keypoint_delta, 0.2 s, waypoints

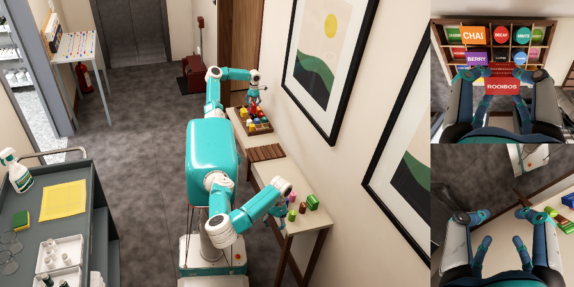R 247 1147 841, 0 100 0, 89 0 45, 59, tips 0 -36 123, 36 0 123, 0 36 123, -36 0 123. L 256 1249 1905, 1 100 -1, 87 -2 -50, 51, tips 0 31 123, 32 0 123, 0 -33 123, -34 0 123. Base. Camera 2276, 0 65 76, 100 1 0

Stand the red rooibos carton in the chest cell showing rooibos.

R500500500496500498504500502t500501500i500500500m500500500r500500500 L493501563486501509512500495t500491497i487500497m499513496r513500496 B500500500
